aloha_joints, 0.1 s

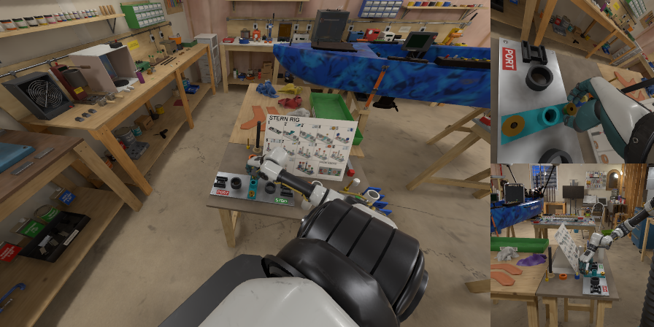R joints -12 47 107 35 -53 16, 413 -433 903, 1 -1 -100, 100 -1 1, 31, tips 14 24 124, 23 69 125, 6 70 125, -10 41 64, -21 38 58. Torso joints 444. Base. Head -41 47. Camera 50 -58 1546, 51 -45 -73, -66 -75 0
[-0.204, 0.823, 1.860, 0.618, -0.932, 0.279, 0.32, 0.014, 0.024, 0.124, 0.023, 0.069, 0.125, 0.006, 0.070, 0.125, -0.010, 0.041, 0.064, -0.021, 0.038, 0.058, 0.444, 0.000, 0.000, 0.000, -0.720, 0.817]

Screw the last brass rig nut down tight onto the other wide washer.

[-0.121, 0.806, 1.825, 0.772, -0.982, 0.045, 0.23, 0.015, 0.024, 0.124, 0.023, 0.069, 0.125, 0.006, 0.070, 0.125, -0.010, 0.041, 0.066, -0.021, 0.038, 0.058, 0.444, 0.000, 0.000, 0.000, -0.717, 0.818]
